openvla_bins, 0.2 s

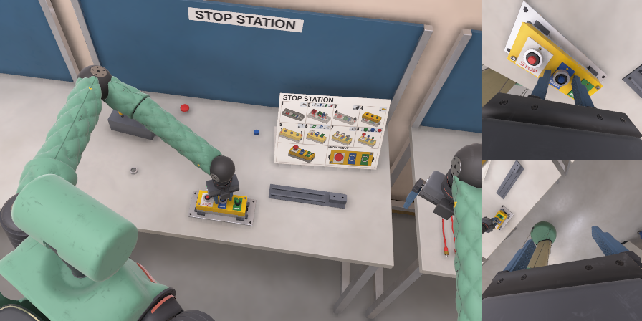R 427 126 973, -2 55 84, 80 51 -31, 110. L -65 142 1628, -2 55 84, 96 -23 17, 42. Base. Camera 1525, 2 -54 -84

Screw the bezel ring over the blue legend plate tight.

128 128 128 128 128 128 255 128 127 129 129 81 58 97 128 128 128
